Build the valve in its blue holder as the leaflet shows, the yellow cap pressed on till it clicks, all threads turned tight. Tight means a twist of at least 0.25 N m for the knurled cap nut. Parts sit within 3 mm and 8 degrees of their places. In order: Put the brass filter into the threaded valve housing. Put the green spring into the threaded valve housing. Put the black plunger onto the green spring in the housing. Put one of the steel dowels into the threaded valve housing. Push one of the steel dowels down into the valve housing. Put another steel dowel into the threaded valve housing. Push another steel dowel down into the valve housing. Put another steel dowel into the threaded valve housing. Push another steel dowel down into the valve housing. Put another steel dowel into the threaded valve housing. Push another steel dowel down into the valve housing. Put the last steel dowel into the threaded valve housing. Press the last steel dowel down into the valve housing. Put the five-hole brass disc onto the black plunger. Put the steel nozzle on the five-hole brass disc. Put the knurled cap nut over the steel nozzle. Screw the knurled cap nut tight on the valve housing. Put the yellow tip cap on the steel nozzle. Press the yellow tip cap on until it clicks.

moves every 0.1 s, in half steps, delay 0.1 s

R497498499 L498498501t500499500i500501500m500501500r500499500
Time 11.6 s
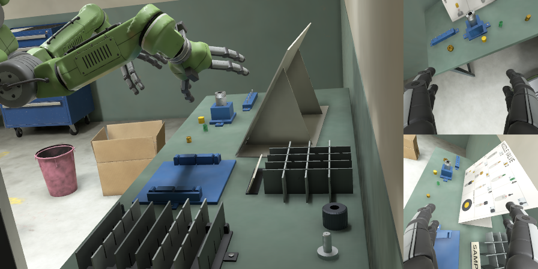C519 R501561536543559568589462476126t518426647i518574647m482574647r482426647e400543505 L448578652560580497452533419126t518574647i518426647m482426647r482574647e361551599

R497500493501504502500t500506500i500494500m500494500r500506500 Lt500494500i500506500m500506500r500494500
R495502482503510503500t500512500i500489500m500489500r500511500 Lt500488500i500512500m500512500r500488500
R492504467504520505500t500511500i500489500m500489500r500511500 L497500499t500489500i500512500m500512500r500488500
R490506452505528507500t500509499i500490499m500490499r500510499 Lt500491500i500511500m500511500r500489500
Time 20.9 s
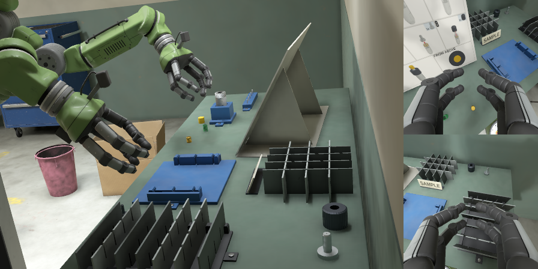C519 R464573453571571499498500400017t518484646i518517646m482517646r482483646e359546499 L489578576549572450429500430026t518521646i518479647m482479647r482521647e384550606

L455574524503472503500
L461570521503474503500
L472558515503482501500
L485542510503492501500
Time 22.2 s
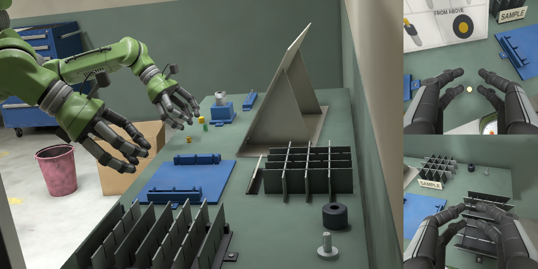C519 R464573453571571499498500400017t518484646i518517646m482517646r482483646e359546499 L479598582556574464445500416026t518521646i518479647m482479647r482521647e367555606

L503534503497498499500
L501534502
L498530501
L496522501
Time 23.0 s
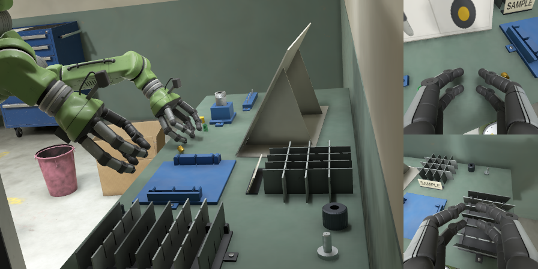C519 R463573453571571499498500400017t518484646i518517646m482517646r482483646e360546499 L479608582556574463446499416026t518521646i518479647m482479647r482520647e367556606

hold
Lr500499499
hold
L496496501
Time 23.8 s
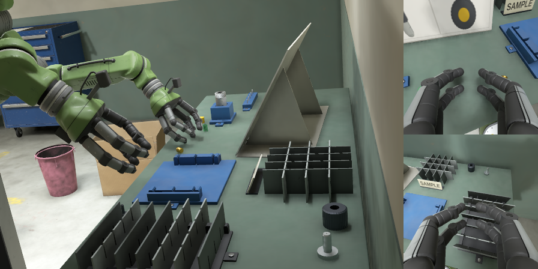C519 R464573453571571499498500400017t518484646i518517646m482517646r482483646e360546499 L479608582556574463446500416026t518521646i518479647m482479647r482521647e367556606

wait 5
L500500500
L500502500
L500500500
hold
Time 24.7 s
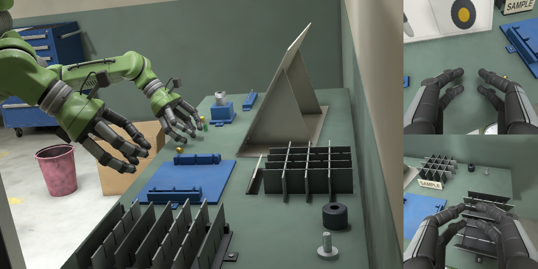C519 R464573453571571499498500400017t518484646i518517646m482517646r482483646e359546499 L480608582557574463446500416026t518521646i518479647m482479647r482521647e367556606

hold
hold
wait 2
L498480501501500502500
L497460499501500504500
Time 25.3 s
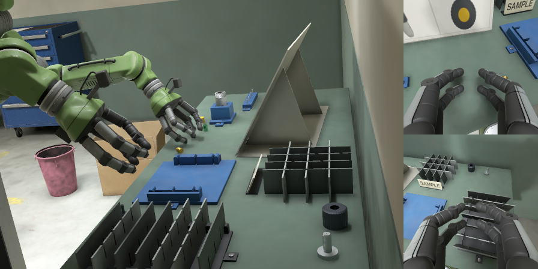C519 R464573453571571499498500400017t518484646i518517646m482517646r482483646e359546499 L480608582556574463446499416026t518521646i518479647m482479647r482521647e367556606

L497456493507496512500
L495462487514494525500
L493470481516492530500
L492476473517490532500
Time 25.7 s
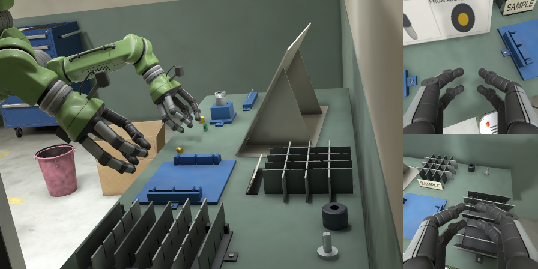C519 R463572453571571499498500400017t518484646i518517646m482517646r482483646e359546499 L479599580548583471449499414026t518521646i518479647m482479647r482521647e371553606

L488482468517492534500
L486486465515492535500
L485490465515490533500
L485492465517490532500
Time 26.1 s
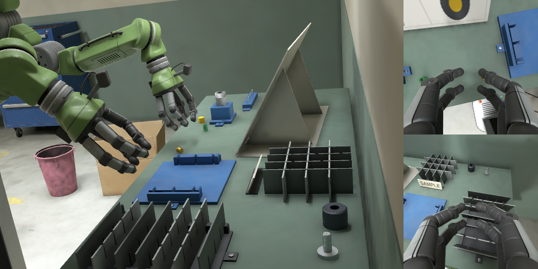C519 R464573453571571499498500400017t518484646i518517646m482517646r482483646e359546499 L476596573527595485456498410026t518521646i518479647m482479647r482521647e383548603

L487494466517492532500
L488494468513492529500
L489496476511494524500
L492496484506496517500
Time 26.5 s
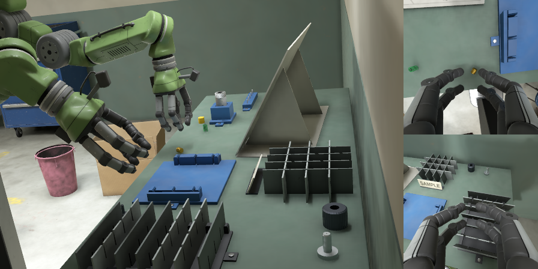C519 R464573453571571499498500400017t518484646i518517646m482517646r482483646e359546499 L472595566505600497462500408026t518521646i518479647m482479647r482521647e396541596

L495496493503498507500
L496498500501500502500
hold
L499500503
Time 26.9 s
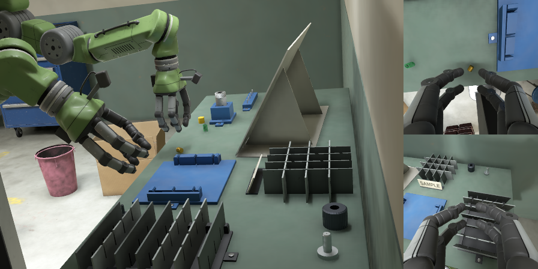C519 R464573453571571499498500400017t518484646i518517646m482517646r482483646e359546499 L471595565500600500463500407026t518521646i518479647m482479647r482521647e400538594

hold
hold
hold
hold
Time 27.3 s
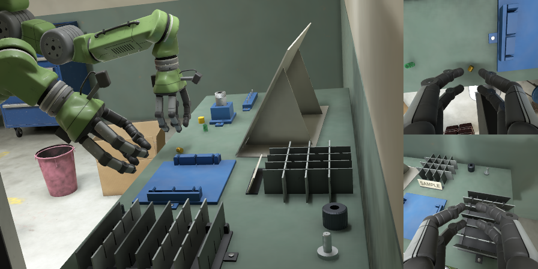C519 R464573453571571499498500400017t518484646i518517646m482517646r482483646e359546499 L472595565500600500463500407026t518521646i518479647m482479647r482521647e400538594

hold
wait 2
L498498501500544500500
L498498501500590500500
L498498501500604500500
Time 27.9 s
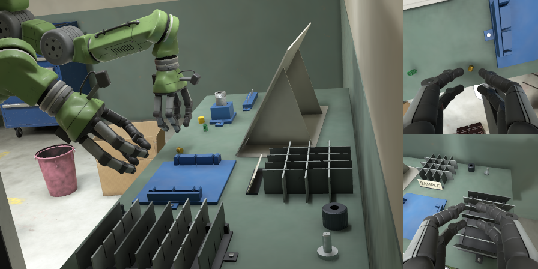C519 R464573453571571499498500400017t518484646i518517646m482517646r482483646e359546499 L472595565500600500443500418026t518521646i518479647m482479647r482521647e400538594

L498500501500606500500
L498500501500606500500
L499498503500604500500
L499498503500606500500
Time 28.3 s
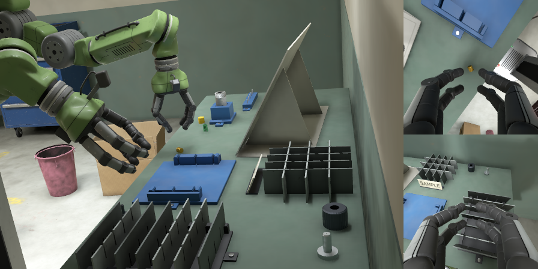C519 R464573453571571499498500400017t518484646i518517646m482517646r482483646e359546499 L472595565500600500401500484026t518521646i518479647m482479647r482521647e400541593

L498500501500606500500
L498500501500604500500
L498498501500606500500
L498498501500606500500
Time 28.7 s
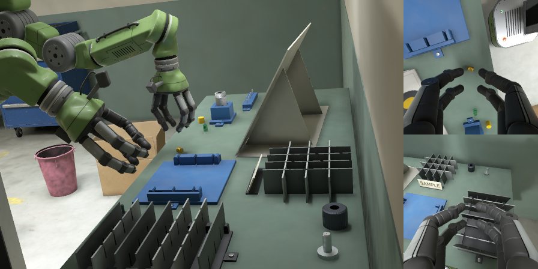C519 R464573453571571499498500400017t518484646i518517646m482517646r482483646e359546499 L472595565500600500420500560026t518521646i518479647m482479647r482521647e400543593

L498498501500606500500
L499498503500604500500
L499500503500604500500
L498500501500606500500
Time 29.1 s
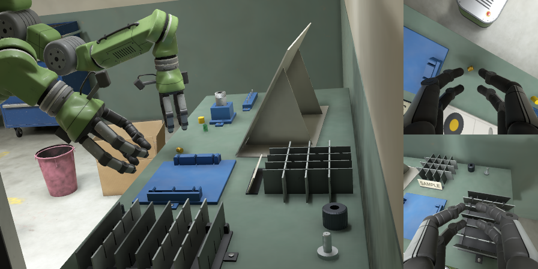C519 R464573453571571499498500400017t518484646i518517646m482517646r482483646e359546499 L472595565500600500488500599026t518521646i518479647m482479647r482521647e401545593

L498498501500606500500
L498498501500606500500
L497502503500598500500
L493514509500560500500
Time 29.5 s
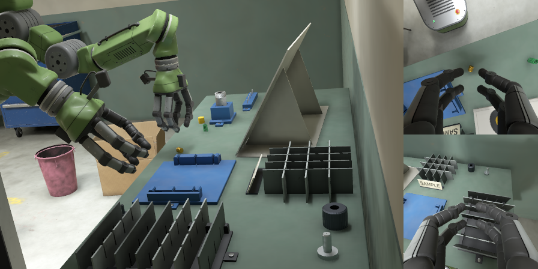C519 R464573453571571499498500400017t518484646i518517646m482517646r482483646e359546499 L472595565500600500563500578026t518521646i518479647m482479647r482521647e401548593

L487526516
L483532517500504500500
L485530516
L491516510
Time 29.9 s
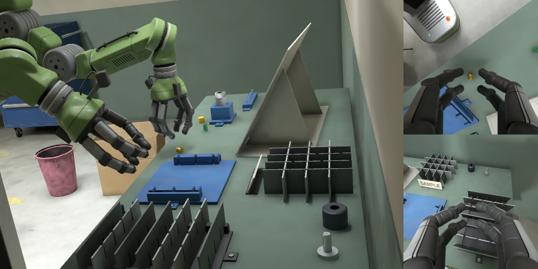C519 R464573453571571499498500400017t518484646i518517646m482517646r482483646e359546499 L469601568500600500576500565026t518521646i518479647m482479647r482521647e399551595

hold
L500500500
hold
L498498501
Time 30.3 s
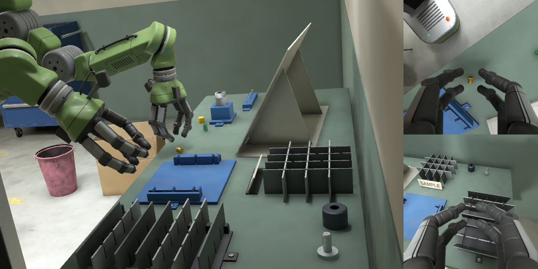C519 R464573453571571499498500400017t518484646i518517646m482517646r482483646e359546499 L469603568500600500576500565026t518521646i518479647m482479647r482521647e397552595

hold
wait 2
L496514501
L495528504
L497532503
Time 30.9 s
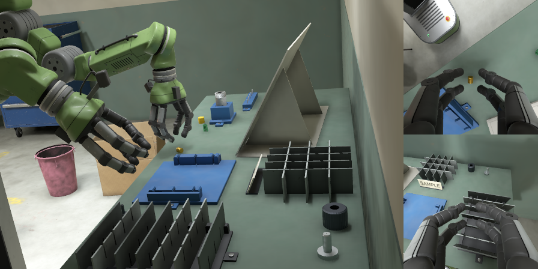C519 R464573453571571499498500400017t518484646i518517646m482517646r482483646e359546499 L469604568500600500576500565026t518521646i518479647m482479647r482521647e397552595

L498528501
L496522501
L497516503501498497500
hold
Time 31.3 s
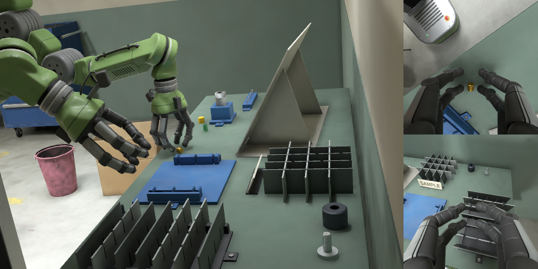C519 R464573453571571499498500400017t518484646i518517646m482517646r482483646e359546499 L468610568500600500576500565026t518521646i518479647m482479647r482521647e396554596

L498502501500500500500
hold
hold
Lt500498500i500503500m500503500r500497500
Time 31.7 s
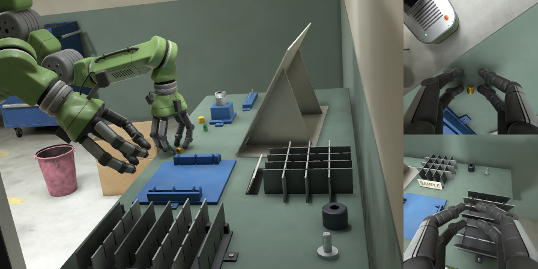C519 R464573453571571499498500400017t518484646i518517646m482517646r482483646e359546499 L468611569500600500575500566026t518521646i518479647m482479647r482521647e396554596

Lt500495500i500505500m500505500r500495500
Li500505500m500505500
Lt500495500i500505500m500505500r500495500
Lt500495500i500505500m500505500r500495500
Lt500495500i500505500m500505500r500495500
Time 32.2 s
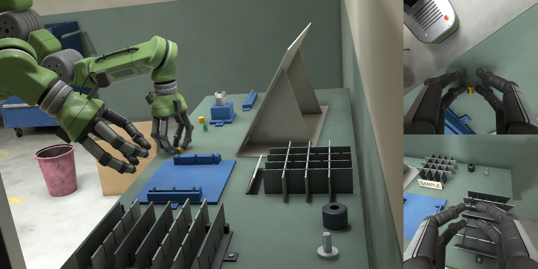C519 R464573453571571499498500400017t518484646i518517646m482517646r482483646e359546499 L468611569500600500575500566016t518516646i518484647m482484647r482516647e396554596

Lt500495500i500505500m500505500r500495500
Lt500495500i500506500m500501500r500500499
Lt500495500i500506500m500500499r500500499
Lt500495500i500506500
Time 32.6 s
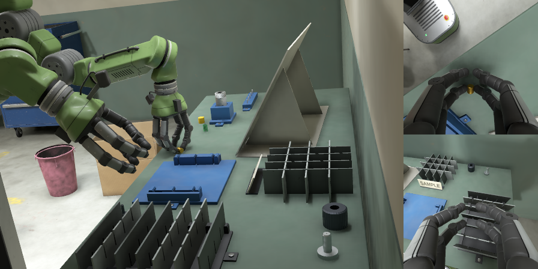C519 R464573453571571499498500400017t518484646i518517646m482517646r482483646e359546499 L468611569500600500575500566004t518510646i518490647m482487648r482514647e396554596

Lt500499500i500502499m500504499r500498500
Lt500497498i500506497m500510497r500492498
L498498501m500509497
L498494501t500493497i500511495m500513495r500487495
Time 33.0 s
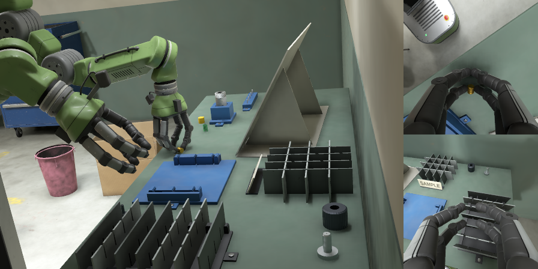C519 R464573453571571499498500400017t518484646i518517646m482517646r482483646e359546499 L468611569500600500575500566000t518507647i518494647m482488647r482514647e396554596

L498490501t500498499i500504498m500506498r500495498
L498486501t500499499i500503498
L496484501
L498480501t500497499i500504498r500498499
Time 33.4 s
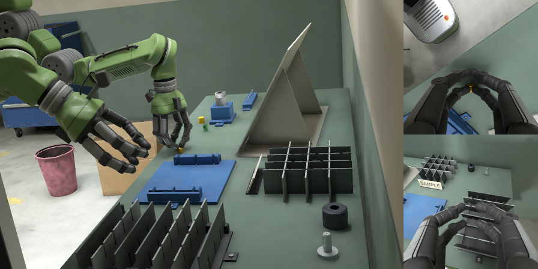C519 R463573453571571499498500400017t518484646i518517646m482517646r482483646e359546499 L468609569500600500575500566000t518507646i518494646m482493645r482510645e396554596

L501476502m500501500r500498500
L498468501t500500501i500500501m500499502r500501502
L498462501t500497501i500502501m500501502r500499502
L498458501m500503501r500497501
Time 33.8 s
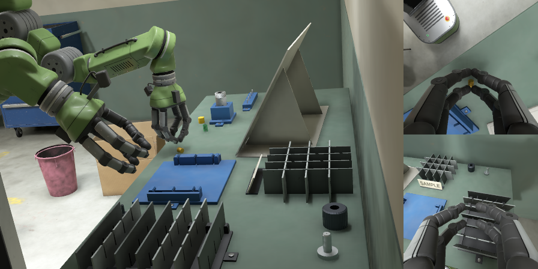C519 R464573453571571499498500400017t518484646i518517646m482517646r482483646e359546499 L468604569500600500575500566000t518507646i518494646m482493645r482509645e396553596

L498456501m500503500r500495500
L498462501t500496498i500506497m500504498r500496498
L499474503t500495498i500507497m500505498r500495498
L499488503
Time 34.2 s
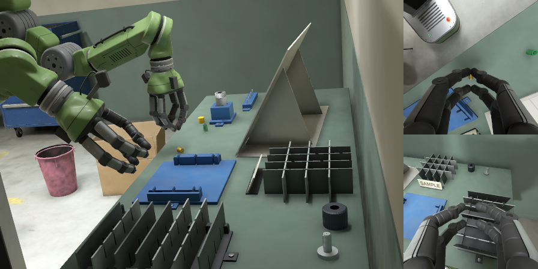C519 R464573453571571499498500400017t518484646i518517646m482517646r482483646e359546499 L468595569500600500575499566000t518506648i518493648m482494647r482507647e397549595

L498496501t500495498i500508497m500506498r500495498
Li500507497
Lt500496498m500505498
Li500506497r500496498
hold
Lr500495498
Lt500496498i500507497
L499498503500488500500
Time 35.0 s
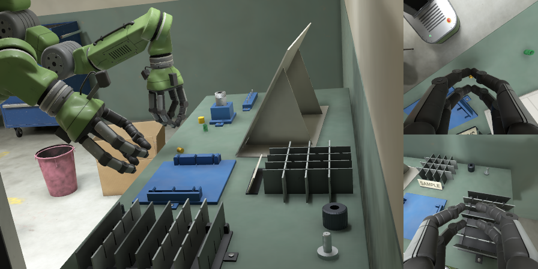C519 R464573453571571499498500400017t518484646i518517646m482517646r482483646e359546499 L468594569500600500575500566000t518506647i518493647m482495647r482508647e398549595

L499498503500450500500
L498500501500416500500i500506498
L498498501500402500500t500497498
L498498501499400498500
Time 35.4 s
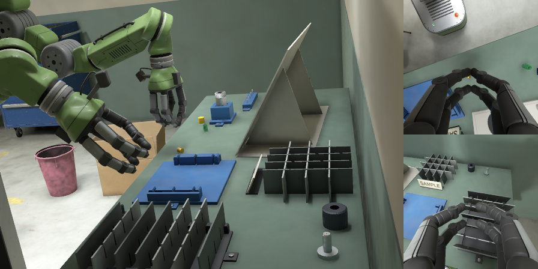C519 R464573453571571499498500400017t518484646i518517646m482517646r482483646e359546499 L468594569500600500548500587000t518506647i518493647m482495647r482508647e398547595

L499498503499398498500i500506497e498494501
L496500501498400501500
L498498501500400500500i500505497
L498498501500398500500
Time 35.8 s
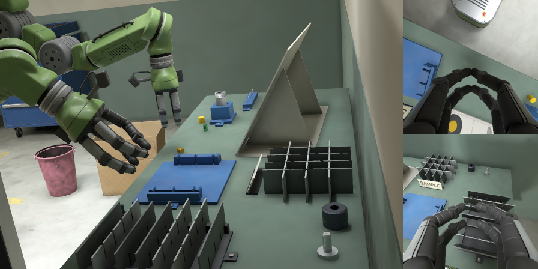C519 R464573453571571499498500400017t518484646i518517646m482517646r482483646e359546499 L468594569500600500475500597000t518506647i518494647m482495647r482508647e397545596

L498500501500400500500t500497498r500496498
L499500503500400500500
L498498501499400498500
L498498501499400498500i500504498e500490500
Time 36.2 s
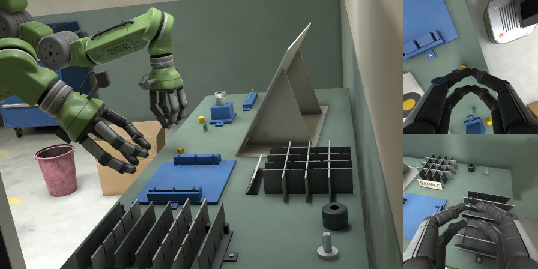C519 R464573453571571499498500400017t518484646i518517646m482517646r482483646e359546499 L468594569500600500415500552000t518506646i518494646m482495647r482508646e397541596

L498498501500400500500
L498500501500400500500
L498500501500400500500
L498498501499400498500m500504497
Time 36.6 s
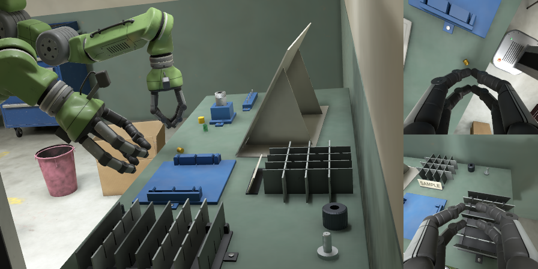C519 R464573453571571499498500400017t518484646i518517646m482517646r482483646e359546499 L468594569500600500402500479000t518506646i518494646m482495647r482508646e396538596

L499498503499400498500e500492500
L499498503500412500500t500498499m500504498
L498498501500450500500
L498498501
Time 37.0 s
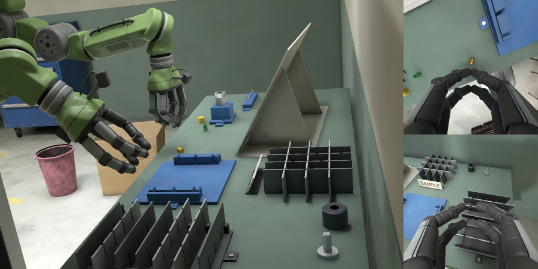C519 R464573453571571499498500400017t518484646i518517646m482517646r482483646e359546499 L468594569500600500441500419000t518506646i518494646m482495646r482508646e396535596

Lm500504498
hold
L498498501500512500500i500503498m500503498r500497498
L498500501500550500500t500504500i500496500m500497500r500503500
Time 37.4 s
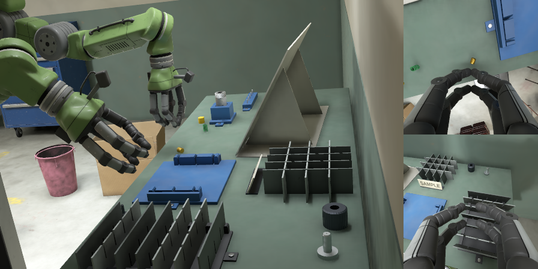C519 R464573453571571499498500400017t518484646i518517646m482517646r482483646e359546499 L468594569500600500447500415000t518507646i518494646m482495646r482508646e396535596

L498500501500584500500t500513500i500487501m500487500r500511500
L498498501500598500500t500517500i500483501m500483501r500515501
L498498501500600500500
Re502498499 L499498503500598500500t500506500i500493500r500507500e504518499
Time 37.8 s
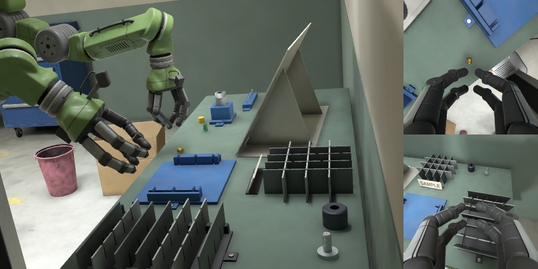C519 R464573453571571499498500400017t518484646i518517646m482517646r482483646e359546499 L468594568500600500411500454018t518518646i518484647m482485646r482516646e396537596

L499498503500598500500t500501500m500498500r500502500
L498500501500600500500t500499500
L498500501500600500500i500501500
L498498501500598500500t500499500r500499500
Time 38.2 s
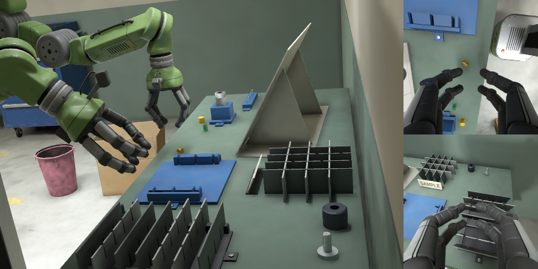C519 R464572453571571499498500400017t518484646i518517646m482517646r482483646e359546499 L468594569501600500404500528030t518523646i518477647m482478647r482522647e396541596

L499498503500598500500t500499500
L499500503500598500500
L498498501500598500500t500499500i500501500m500501500
L498498501500598500500
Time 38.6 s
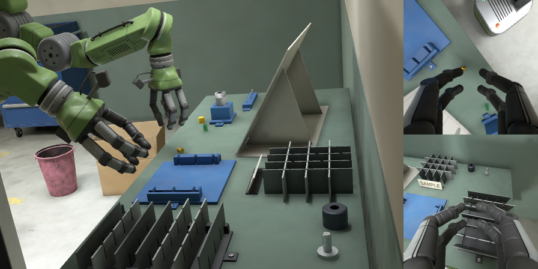C519 R464573453571571499498500400017t518484646i518517646m482517646r482483646e359546499 L468594569500600500449500586028t518522646i518478647m482478647r482522647e396543596

L498500501500600500500
L498500501500600500500
L498498501502600499500
L498498501500600500500
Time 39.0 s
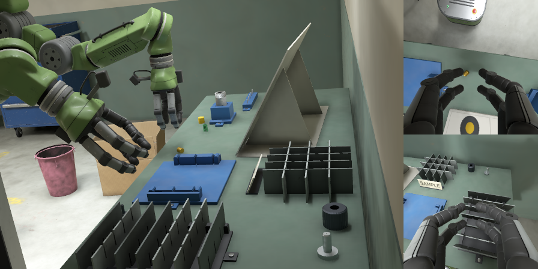C519 R464573453571571499498500400017t518484646i518517646m482517646r482483646e359546499 L468594569500600500521500598027t518522646i518479647m482479647r482521647e397546596

L498506501500586500500
L500526500500548500500
L502542499
L504548499
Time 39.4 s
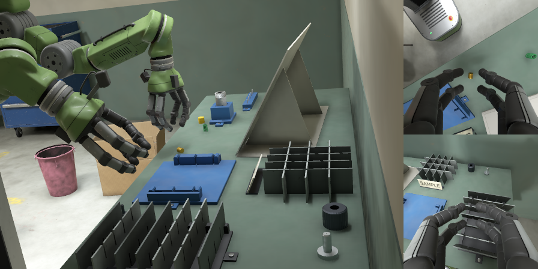C519 R464573453571571499498500400017t518484646i518517646m482517646r482483646e359546499 L468596568500600500572500569027t518522646i518479647m482479647r482521647e397548595

L502542499
L500522500
hold
hold
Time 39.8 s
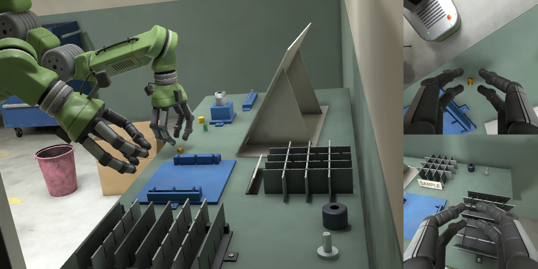C519 R464573453571571499498500400017t518484646i518517646m482517646r482483646e359546499 L469605568500600500573500569027t518522646i518479647m482479647r482521647e398551595

hold
hold
hold
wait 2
L498512501500504500500
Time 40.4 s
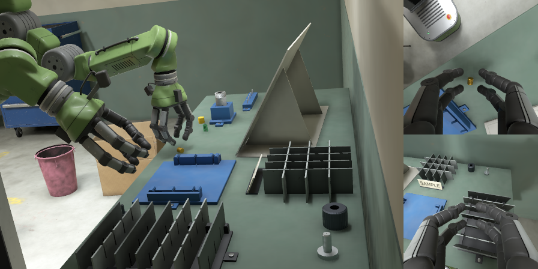C519 R464573453571571499498500400017t518484646i518517646m482517646r482483646e359546499 L469605568500600500572500569027t518522646i518479647m482479647r482521647e397551595

L498524501500506500500
L498526501500506500500
L498522501
L498518501499504498500
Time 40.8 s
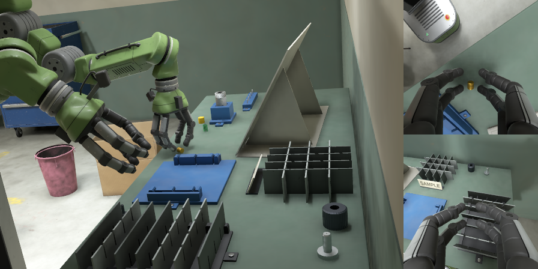C519 R464573453571571499498500400017t518484646i518517646m482517646r482483646e359546499 L469610568500600500575500566027t518522646i518479647m482479647r482521647e397552595

L499514503
L499508503
L496504501
hold
